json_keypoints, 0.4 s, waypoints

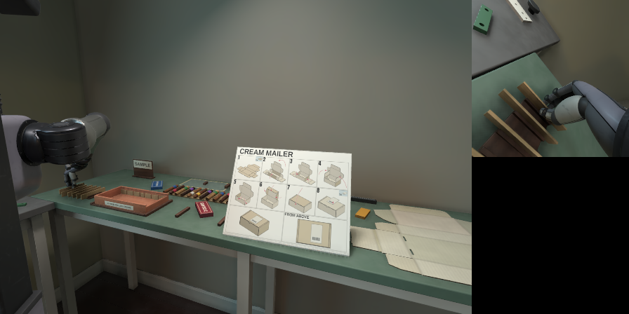R 600 105 29, 0 0 -100, 50 87 0, 0, tips 13 33 104, 20 45 105, 5 45 105, -8 34 51. Base. Camera -627 -513 411, 97 -14 -20, -14 -99 1
{"arm": {"points": [600.1, 105.1, 149.4, 595.4, 96.1, 29.5, 605.3, 113.5, 29.4], "thumb": [12.8, 33.2, 103.8], "index": [20.3, 45.0, 105.0], "middle": [5.0, 45.4, 104.8], "ring": [-8.3, 33.7, 51.0]}, "base": [0.0, 0.0, 0.000]}

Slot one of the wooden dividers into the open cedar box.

{"arm": {"points": [590.7, 89.0, 195.4, 585.8, 79.8, 75.4, 596.0, 97.6, 75.4], "thumb": [13.7, 42.5, 100.2], "index": [19.2, 40.7, 103.1], "middle": [5.4, 41.8, 103.0], "ring": [-8.3, 34.7, 48.0]}, "base": [-0.2, -0.1, 0.000]}
